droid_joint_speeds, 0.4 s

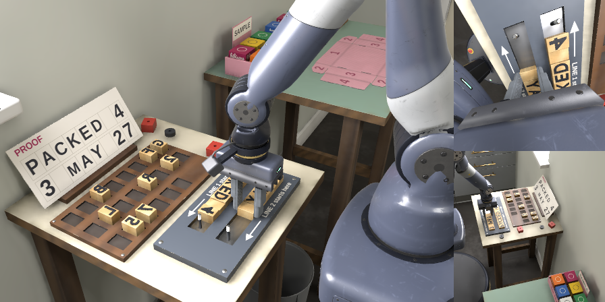R joints -16 26 122 0 32 -74, 335 77 31, 1 0 -100, 100 -1 1, 33. Torso joints 459. Base. Camera 37 655 607, 42 -71 -57, -86 -50 -1

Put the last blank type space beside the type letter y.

[0.02, 0.02, 0.00, 0.00, -0.03, -0.02, 0.60, 0.000, 0.000, 0.000, 0.000]
